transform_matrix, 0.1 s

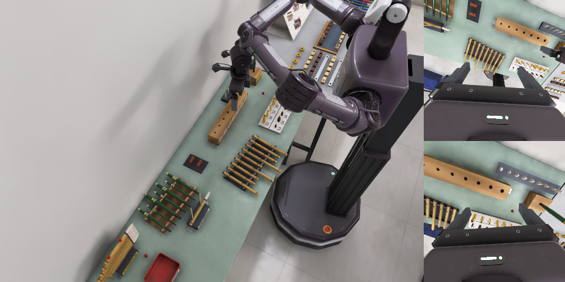R 533 -163 981, 0 1 -100, 19 -98 -1, 110. L 499 102 1161, 0 1 -100, 0 -100 -1, 110. Base. Camera 331 988 2220, 17 -52 -84, -96 -27 -3
right matrix: 0.983 0.185 -0.001 0.533 0.185 -0.983 0.008 -0.163 0.001 -0.008 -1.000 0.981; gripper: 0.110
left matrix: 1.000 -0.001 0.000 0.499 -0.001 -1.000 0.011 0.102 0.000 -0.011 -1.000 1.161; gripper: 0.110
base: 0.000 0.000 0.000

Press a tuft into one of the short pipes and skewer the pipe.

right matrix: 0.982 0.187 -0.002 0.534 0.187 -0.982 -0.002 -0.155 -0.003 0.001 -1.000 0.981
left matrix: 1.000 0.000 -0.002 0.500 0.000 -1.000 0.000 0.111 -0.002 0.000 -1.000 1.159
base: -0.001 0.000 0.000
